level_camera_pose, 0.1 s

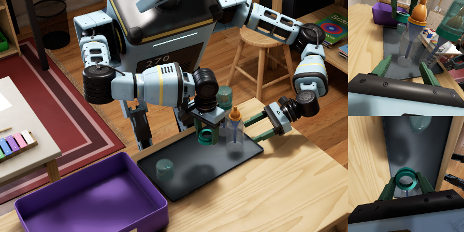R 41 1151 1262, 0 100 0, -73 1 68, 56. L 196 1215 1345, -91 34 -24, -26 0 97, 75. Base. Camera 1277, -4 64 76, 100 6 0
R510788566500600500427501568056 L549804586409534476474500597075 B500500500

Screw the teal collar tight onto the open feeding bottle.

R516776570501600500403501526053 L549804586409534475474500597075
